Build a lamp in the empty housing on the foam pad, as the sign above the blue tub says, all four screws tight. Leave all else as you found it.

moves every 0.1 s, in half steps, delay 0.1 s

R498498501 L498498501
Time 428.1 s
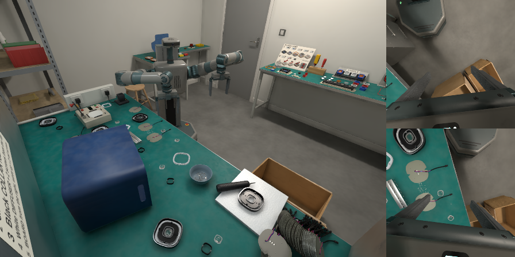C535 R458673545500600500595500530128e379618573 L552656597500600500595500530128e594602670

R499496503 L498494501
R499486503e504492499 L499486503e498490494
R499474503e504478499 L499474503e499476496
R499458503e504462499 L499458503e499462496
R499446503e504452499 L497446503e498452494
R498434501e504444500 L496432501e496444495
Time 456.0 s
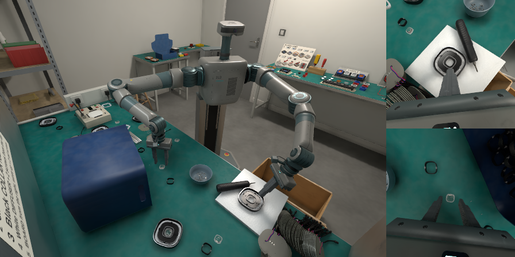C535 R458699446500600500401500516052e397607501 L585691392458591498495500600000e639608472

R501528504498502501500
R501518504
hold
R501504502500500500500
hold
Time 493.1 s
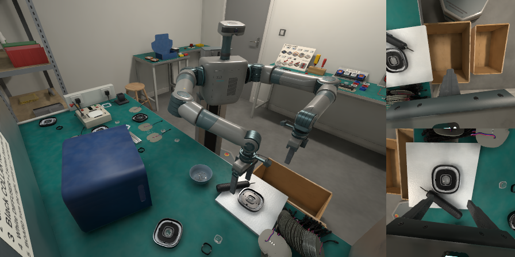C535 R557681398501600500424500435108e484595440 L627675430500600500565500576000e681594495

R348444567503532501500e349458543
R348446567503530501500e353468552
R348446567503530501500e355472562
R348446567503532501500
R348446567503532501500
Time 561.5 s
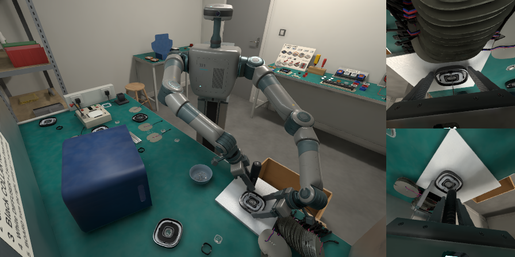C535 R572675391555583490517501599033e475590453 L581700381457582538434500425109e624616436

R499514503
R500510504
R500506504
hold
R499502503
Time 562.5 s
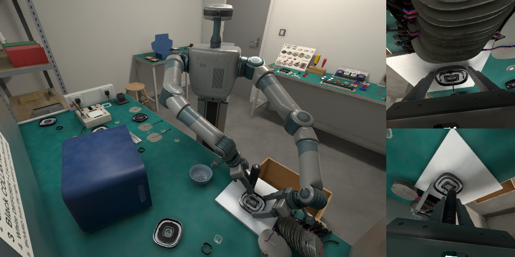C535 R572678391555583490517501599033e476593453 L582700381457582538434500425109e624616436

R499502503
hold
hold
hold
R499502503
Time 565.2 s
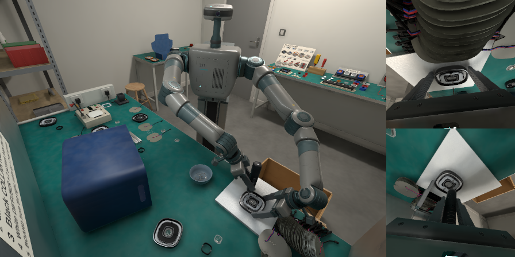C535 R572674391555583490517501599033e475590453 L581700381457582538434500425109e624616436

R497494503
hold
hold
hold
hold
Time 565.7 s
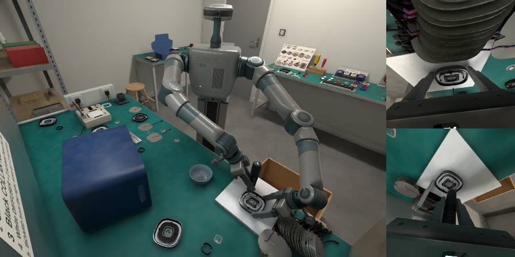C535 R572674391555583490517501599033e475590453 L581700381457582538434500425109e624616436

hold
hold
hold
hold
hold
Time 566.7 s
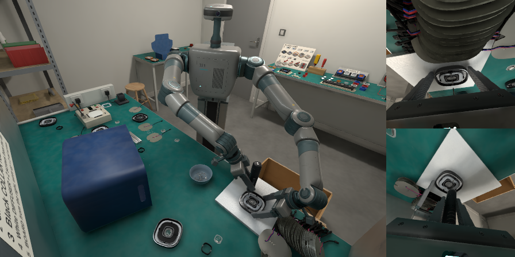C535 R572674391555583490517501599033e475590453 L581700381457582538434500425109e624616436

hold
hold
hold
hold
hold
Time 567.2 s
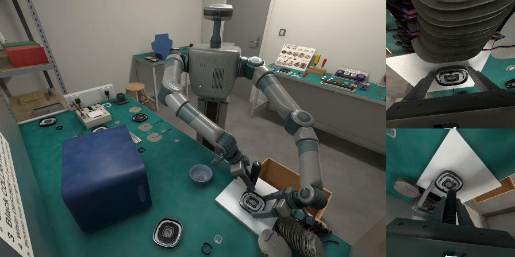C535 R572674391555583490517501599033e475590453 L581700381457582538434500425109e624615436

hold
hold
hold
R494474507 L500496504500500500519
R484454513500498500500
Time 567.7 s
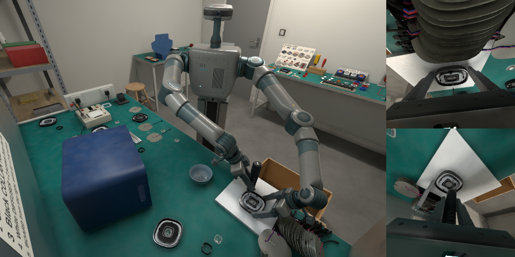C535 R572674391555583490517501599033e475590453 L581700381457582538434500425110e624616436

R450444535500494500500
R413450563500490500500 L498494505
R383456584502486499500 L498478505
R366458595502484499500 L494458507
R361460599502484499500 L482430514497502499500
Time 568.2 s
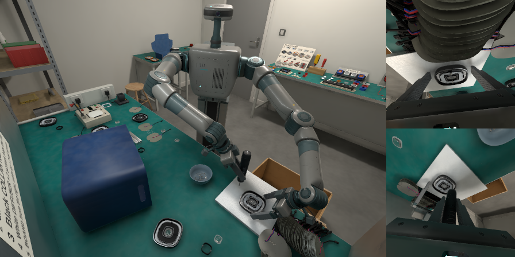C535 R558665400556583492512501599033e460579454 L581698381457582538434500425128e624615436

R360460603502484499500 L464418527497504497500
R360460603502482499500 L432430551491508495500e551460510
R359462604502482499500 L400456572488512492500e538470509
R356466603503482501500 L376480588486516491500e516482502
R356470603501484502500 L366490595486516491500e497492497
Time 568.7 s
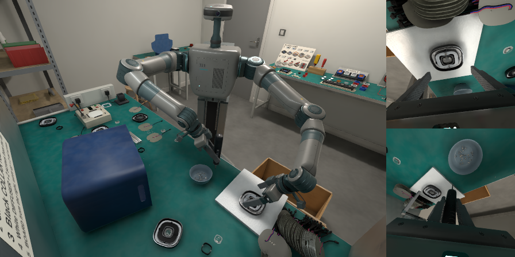C535 R530658420557582498501501600033e429570463 L570686389462585536430499428128e635608438

R356476603501484502500 L364494597486516491500e475494486
R356482603500482500500 L364494595486516493500e460496481
R355490606502482499500 L364494595486516493500e445496475
R354496604502482499500 L362494596486516493500
R354498604503482501500 L362494596486516491500
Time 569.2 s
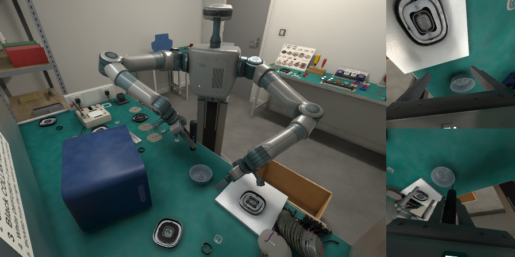C535 R502654440556583505490501599033e402567482 L543686408472591530422497437128e631606436

R354498604503482501500 L363494594484516491500
R355498606503482501500 L365494593484516491500e388498467
R355498606500484500500 L366494595484516491500e373494469
R357500605500484500500 L365494593486516491500e364490473
R357500605500484500500 L365494593486516491500
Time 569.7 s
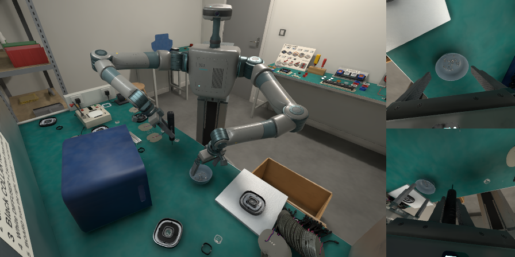C535 R473654461555583511479501598033e381571508 L515685427481596522415496447128e612605430

R356500603503482501500 L365494593486516491500
R356498603503482501500 L365494593486516491500
R356498603503482501500 L367494592484516491500
R359498604503482501500 L369494591484516491500e327492520
R359500604503482501500 L367494592484516491500e325486531
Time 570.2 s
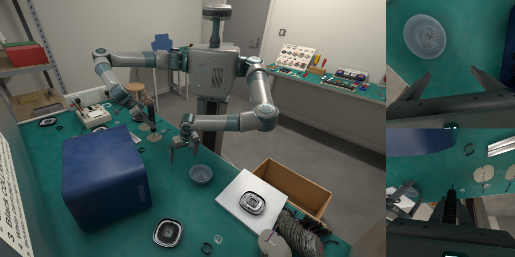C535 R443654481554582517468501595033e369576539 L487684445490599514410497457128e581604427

R359500604503484501500 L367492592484516491500
R358498602501484502500 L368494590484516491500
R362498601501484502500 L373494587486516491500
R380498589501486502500 L389494577486514493500
R406498572503488501500 L412494561489512494500
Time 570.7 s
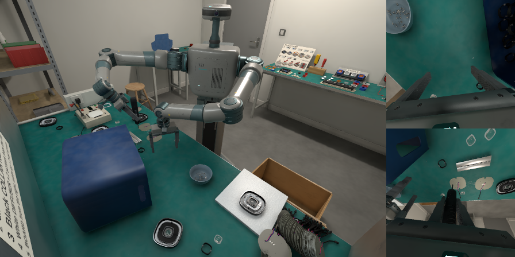C535 R415654501552583523458502591033e366581566 L460684463498600504405500468128e545601436

R441498547 L447494539
R470496523 L475496519
hold
hold
hold
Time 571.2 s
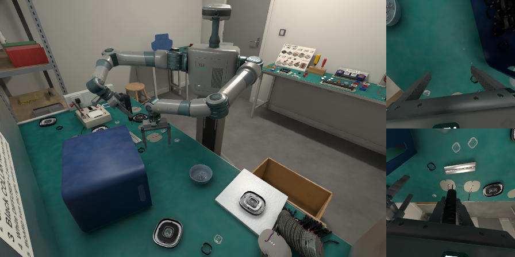C535 R405654508550583525454501589033e367583574 L450683469501600500404501472128e530601445

hold
hold
hold
R505498502 L505498502
L506498500
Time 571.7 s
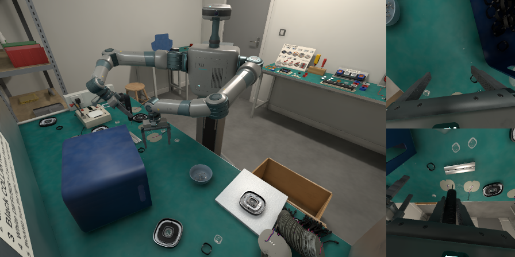C535 R405654508550583526454500589033e367583575 L450683470501600500404501472128e530601445

R505496502
hold
hold
R503496501
hold
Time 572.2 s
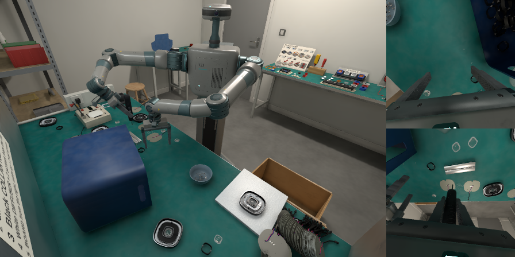C535 R405654508550583526454500589033e367583575 L451683469501600500404501472128e531601444

B499499499
B496495495
L501498504 B491488487
B485480478
B478471469
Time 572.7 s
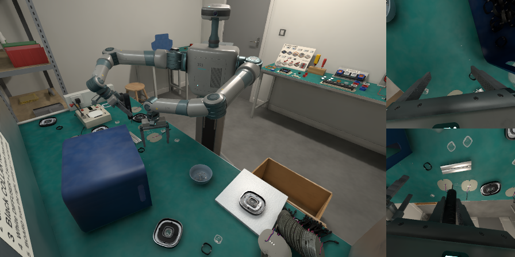C535 R402654514550583525456500590033e366583580 L446683474500600501403500474128e527601447

B472464462
B467459455
B463455450
B460451446
B457448443
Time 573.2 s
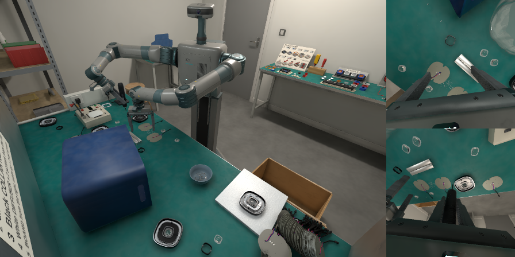C535 R379655559554583516471500596033e355583626 L417683513501600500401501490128e495601470

B456447441
B456447441
B458449442
L506498498 B460451445
B463455449
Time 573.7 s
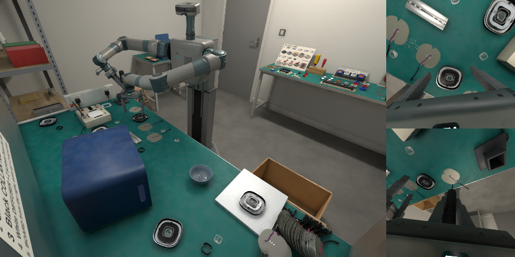C535 R362655624556582503493501600033e353583693 L388683570501600500401501512128e455601511

B467460455
B472466462
B478472469
B484479477
B491487486
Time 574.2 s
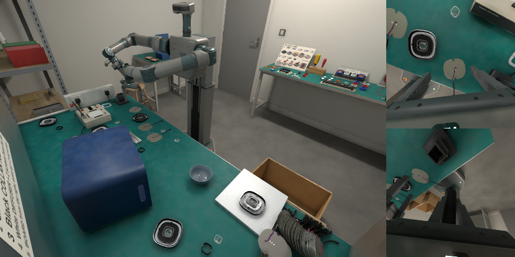C535 R359654669556583495508501600033e360583742 L377683612501600499404501526128e433601546

R503496497502498499500
hold
hold
hold
hold
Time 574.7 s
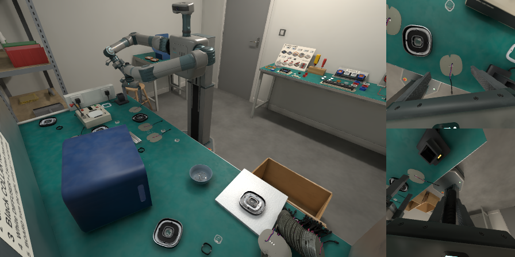C535 R359654672556582496508500600033e361583749 L376683615501600500404500528128e430601551

hold
hold
hold
hold
L504514499501500502494
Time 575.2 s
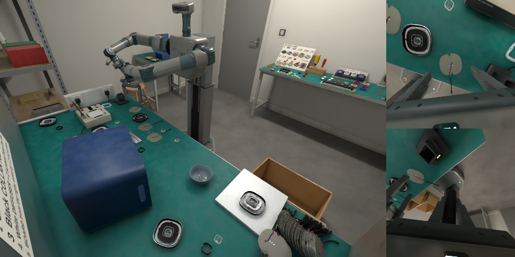C535 R359654673556582495508500600033e362583749 L376683616501600500404501528128e430601552

L504530500
L504544500
R503496501 L502548499
L502542499
L502534499
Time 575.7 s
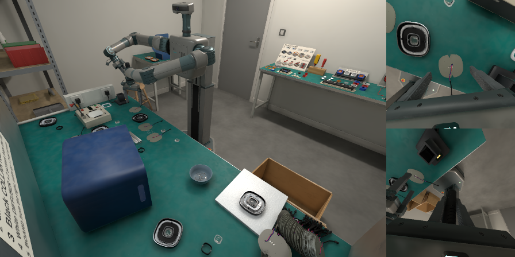C535 R359654673556582495508500600033e362583749 L376690616500600500404500528122e431605552

hold
hold
L503502501
hold
hold
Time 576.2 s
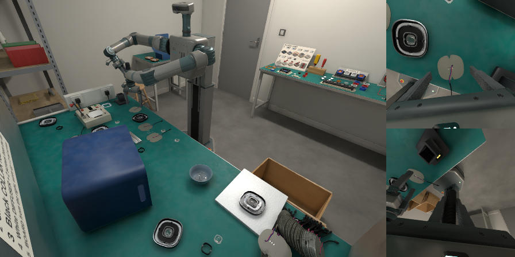C535 R359654673556582495508500600033e362583749 L376694616500600500404500528122e431608553

hold
hold
hold
L502520499
L502542499
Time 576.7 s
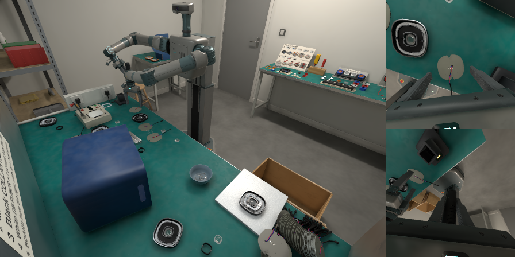C535 R358654673556582495508500600033e362583749 L376694616500600500404500528122e431608553

L502554499500502500500
L503548501
L502536499
L503526501
L502514499
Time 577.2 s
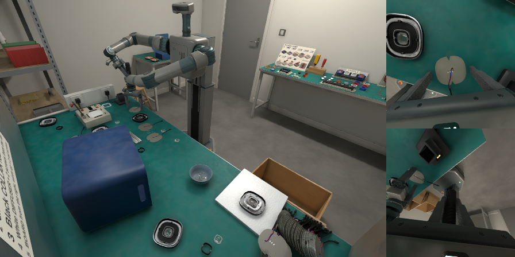C535 R358654673556582495508500600033e362583749 L376704616500600500404500529122e432613555

hold
hold
hold
L504498499500500500475
hold
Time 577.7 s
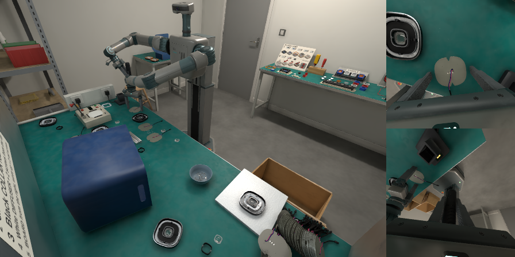C535 R358654673556582495508500600033e362583749 L376705616500600500404500529122e432615556

hold
hold
L503498501
hold
hold
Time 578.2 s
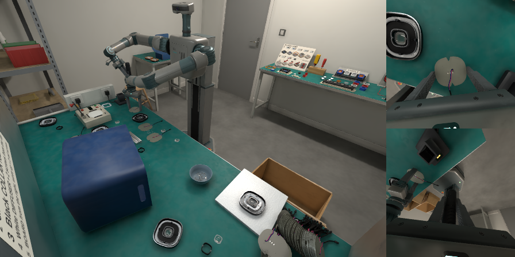C535 R358654673556582495508500600033e362583749 L376705616500600500404500529099e432615555

hold
hold
hold
L503478501
L502456499e493472494
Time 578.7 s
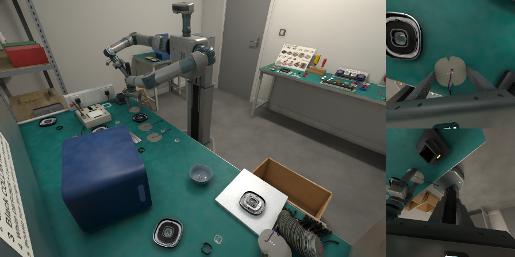C535 R358654673556582495508500600033e362583749 L376705616500600500404500529099e432615556

L504422499e490450487
L505398496e492438480
L506416498e494452485
Le497472493
L504482499
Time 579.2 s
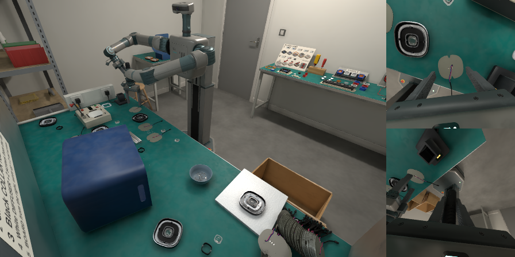C535 R359654673556582495508500600033e362583749 L376690615500600500404500529097e431606552

hold
hold
hold
hold
hold
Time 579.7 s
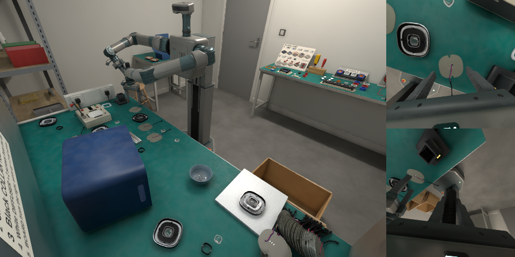C535 R358654673556582495508500600033e362583749 L376689615500600500404500529097e431604552

hold
hold
hold
hold
hold
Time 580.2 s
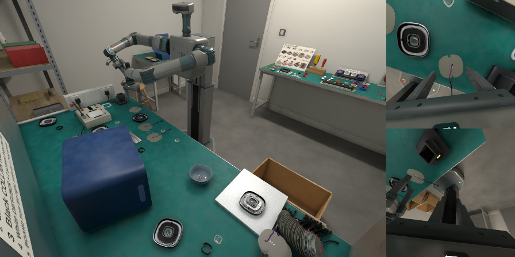C535 R358654673556582495508500600033e362583749 L376689615500600500404500529097e431604552

hold
hold
hold
hold
hold
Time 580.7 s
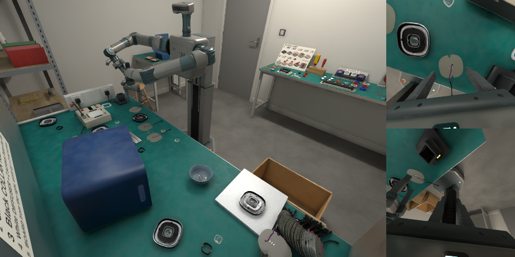C535 R358654673556582495508500600033e362583749 L376689615500600500404500529097e431604552

hold
hold
hold
hold
hold
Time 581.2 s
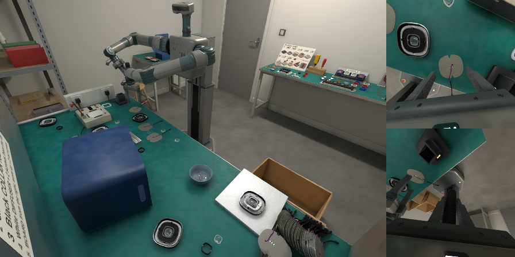C535 R358654673556582495508500600033e362583749 L376689615500600500404500529097e431604552

hold
hold
hold
hold
hold
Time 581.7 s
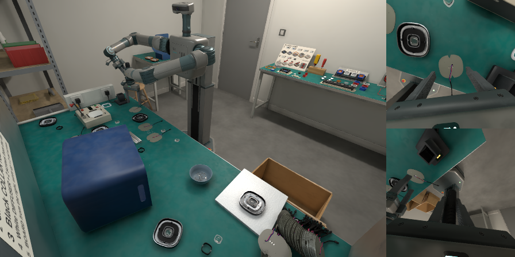C535 R358654673556582495508500600033e362583749 L376689615500600500404500529097e431604552

hold
hold
hold
hold
hold
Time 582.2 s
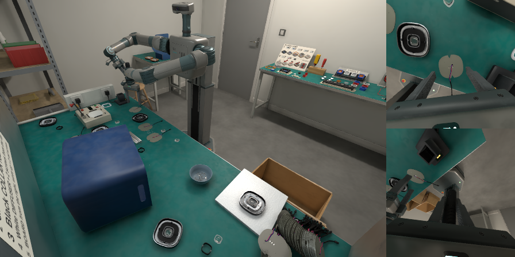C535 R358654673556582495508500600033e362583749 L376689615500600500404500529097e431604552

hold
hold
hold
hold
hold
